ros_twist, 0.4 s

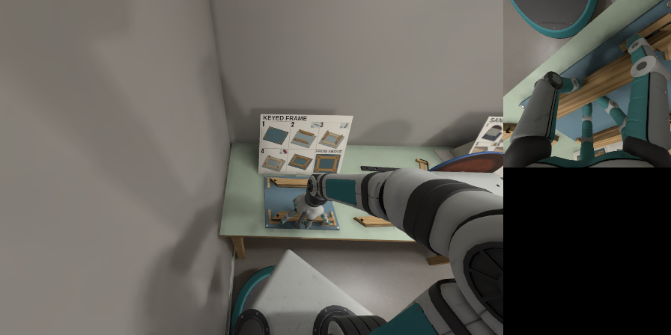R 343 230 43, 2 0 -100, 79 61 2, 33, tips 0 -25 146, 89 -29 145, 13 20 145, -14 20 145, -97 -32 142. Base. Camera -1 234 735, 47 37 -80, 62 -78 0

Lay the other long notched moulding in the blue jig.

twist: {linear: {x: -0.002, y: -0.001, z: -0.018}, angular: {x: 0.00, y: 0.00, z: 0.00}}
gripper: {position: 0.018}
thumb: {thumb_x: 0.000, thumb_y: 0.000, thumb_z: 0.000}
index: {index_x: 0.000, index_y: 0.000, index_z: 0.000}
middle: {middle_x: 0.000, middle_y: 0.000, middle_z: 0.000}
ring: {ring_x: 0.000, ring_y: 0.000, ring_z: 0.000}
little: {little_x: 0.000, little_y: 0.000, little_z: 0.000}
cmd_vel: {linear: {x: 0.000, y: 0.000}, angular: {z: 0.000}}
